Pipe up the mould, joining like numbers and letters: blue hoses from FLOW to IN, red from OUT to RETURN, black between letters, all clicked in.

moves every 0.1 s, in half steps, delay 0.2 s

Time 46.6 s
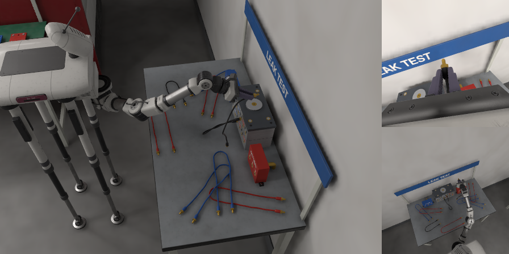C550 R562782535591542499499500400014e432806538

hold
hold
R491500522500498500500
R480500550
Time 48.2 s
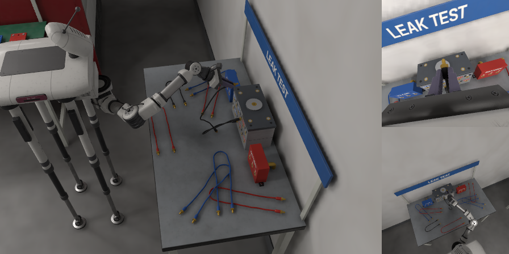C550 R543817583580560507509500400014e426811529

R484614541498494517500
R485610544500494513500
R486608547499496511500
R487606549499496511500
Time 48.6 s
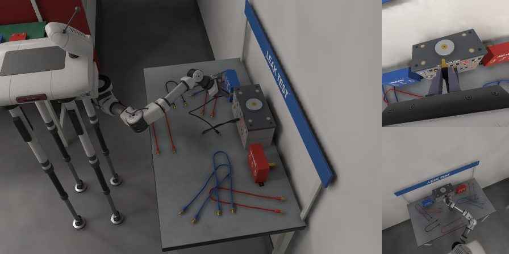C550 R540839591573568509512500401014e429819529

R493602546498496508500
R502596541499498506500
R513586533500498504500
R523574527
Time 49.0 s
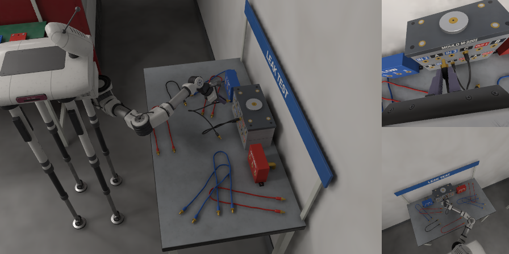C550 R539861601568573510514500401014e434827532

R525558517
R523540513
R513522506
hold
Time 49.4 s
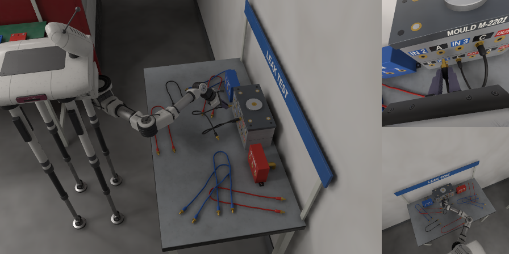C550 R544874605567573510515500401014e439834536

hold
R500498500
hold
hold
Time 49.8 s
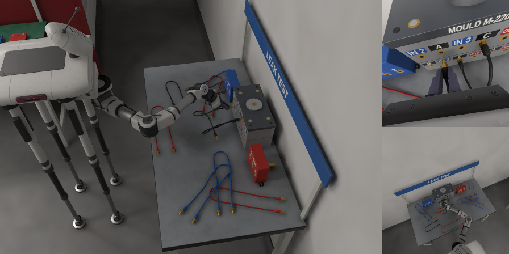C550 R544875605567573510515500401014e439834536

hold
R502500501
hold
hold
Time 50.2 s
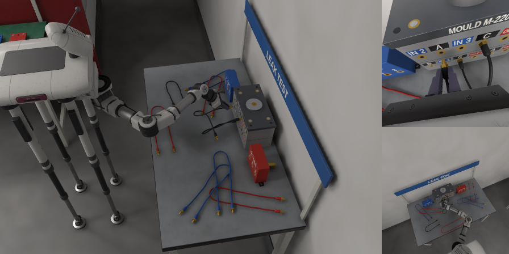C550 R544875605567573510515500401014e439834536

hold
R512498503
R525498508
R525500508
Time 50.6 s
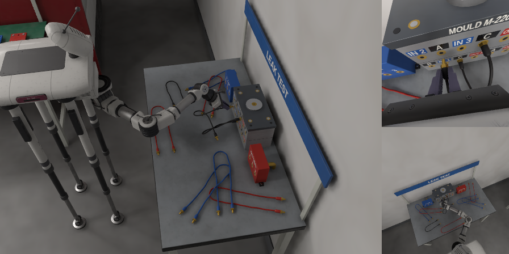C550 R545875606567573510515500401014e440834537

R518500504
R513498502
R511500501
R509500500
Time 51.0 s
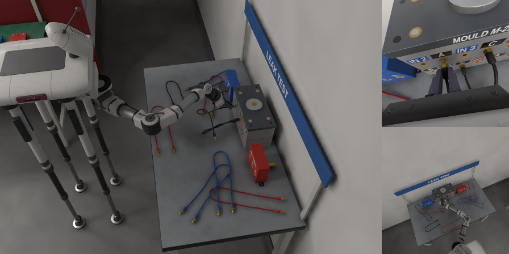C550 R550875607567573510515500401014e443834540

hold
hold
R519500502
R531500504
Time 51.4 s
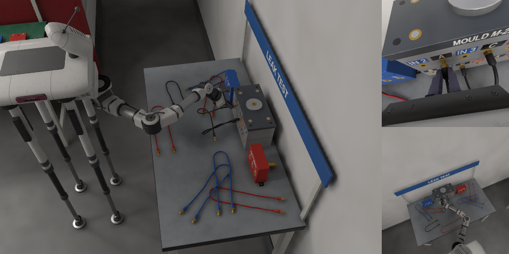C550 R550875607567574510515500401014e443834541

R533500505
R538502505
hold
hold
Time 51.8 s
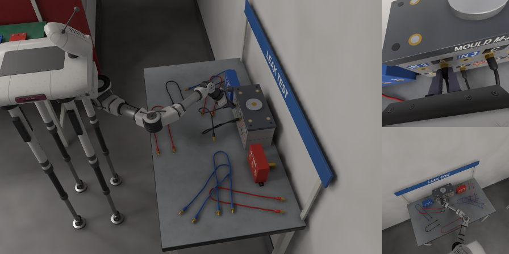C550 R553875607565576510515500401014e445834544

R517502502
R506502501
R502502501
R500502500
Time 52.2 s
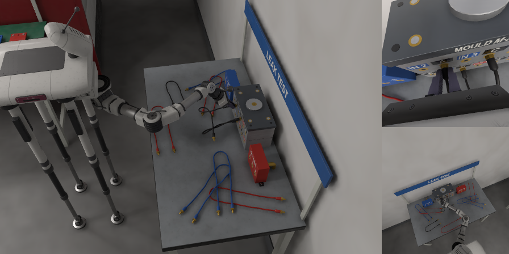C550 R553875607566574510515500401014e445834543

R500502500
hold
hold
hold
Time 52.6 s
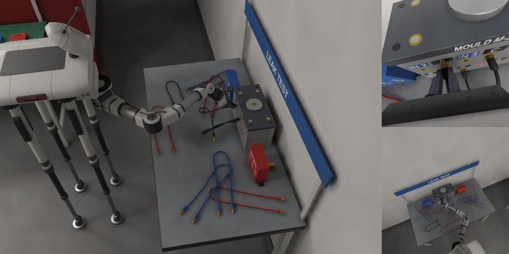C550 R553875607567574510515500401014e444835542

R498502499500500500515
hold
hold
hold
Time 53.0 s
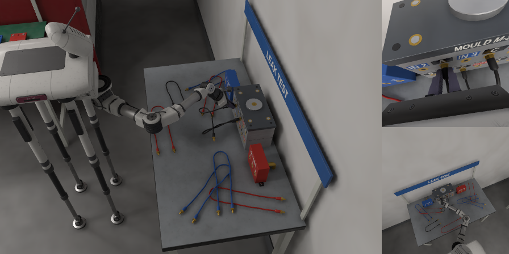C550 R552875607567574510515500401016e444835542

R500498500
R489484499
R475462497
R459444489501508498500
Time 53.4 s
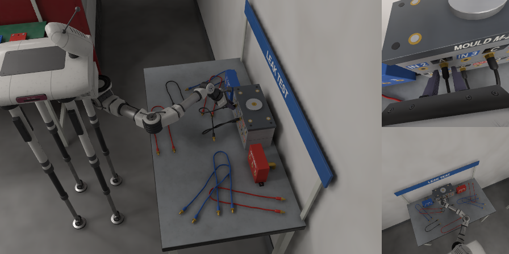C550 R551874607567574510515500401029e444834542

R449436482500518500500
R455456474499532502500
R468484469499544502500
R480508468500550500500
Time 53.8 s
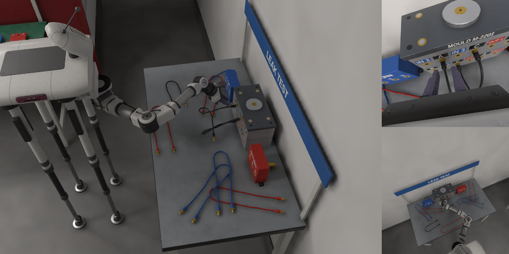C550 R542862603568574501502500400029e439826537

R484518468502550501500
R487520467501552503500
R487522467499552502500
R485522471499550502500
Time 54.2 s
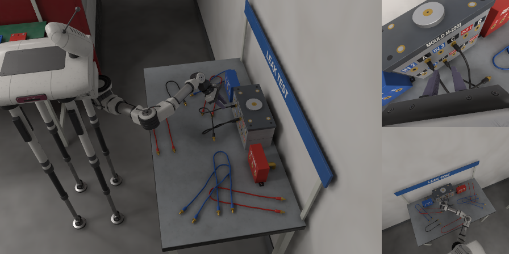C550 R538865596563574477465500406029e442824541

R485522471502550501500
R484520470502552501500
R484522470501552503500
R484522472501552503500
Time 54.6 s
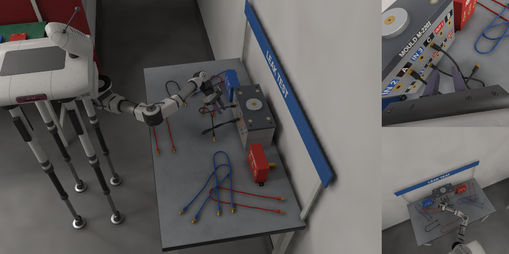C550 R535870589549575455432501427029e446825547

R483522472500550500500e520506532
R480522473500550500500e516490532
R482520473502550501500e514478536
R484522474502550501500e511476537
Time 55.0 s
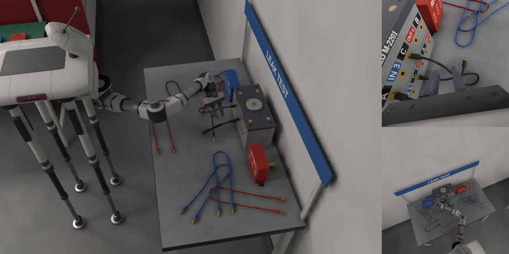C550 R531875583528575440409500458029e450825554

R482526473502550501500e513480537
R483540472502546501500e512496530
R487556472502538501500e510512520
R492558476500524500500e506512512
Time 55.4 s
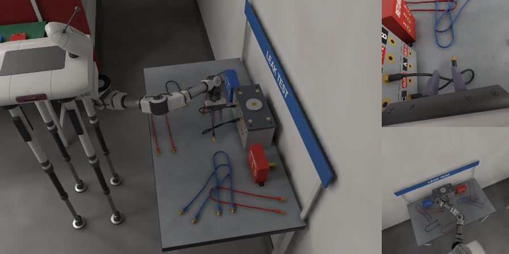C550 R527881577504576435400500493029e453822562

R495548482500512500500e503512504
R498528490e504510502
hold
hold
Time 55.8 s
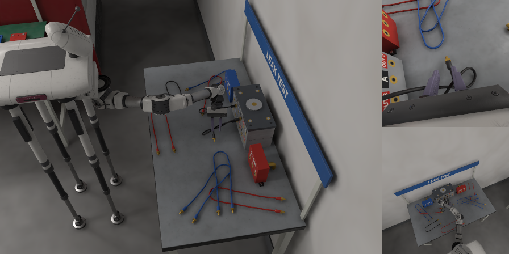C550 R526891573496576435400500506029e454825563

R500500500
hold
hold
hold
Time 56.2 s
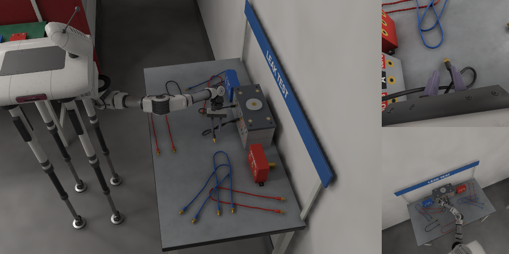C550 R526891573496576435400500505029e454825563

hold
hold
hold
R499502497509496500500
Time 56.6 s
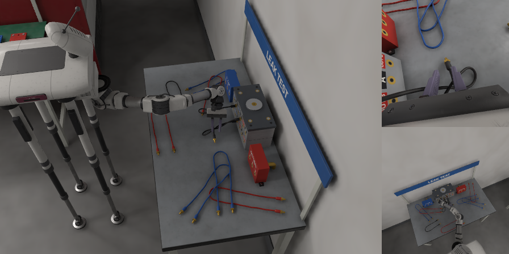C550 R526891573497576435400500505029e454825563

R496504494521492499500
R494506488527490500500
R494506490529490501500
R495508493529490501500
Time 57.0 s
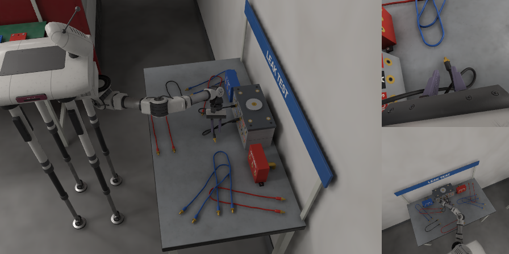C550 R525892571500584445400500501029e451824556

R495506493529488501500
R494504490529488501500
R494506490529490501500
R494516490521492502500
